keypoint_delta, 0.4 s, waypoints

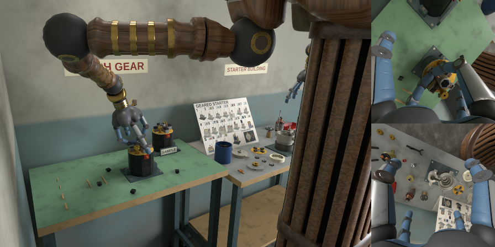R 701 313 1468, 0 100 0, -99 0 -16, 195, tips 0 -110 179, 109 0 179, 0 109 179, -109 0 179. L -203 439 1072, 29 94 18, 80 -34 50, 4, tips 0 11 163, 121 0 175, 0 -13 163, -122 0 174. Base. Camera 1373, 1 31 95, 100 -3 0

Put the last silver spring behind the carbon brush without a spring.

R500500500500500500500500500t500500500i500500500m500500500r500500500 L500500500504499503496502498t500503500i500500500m500497500r500500500 B500500500
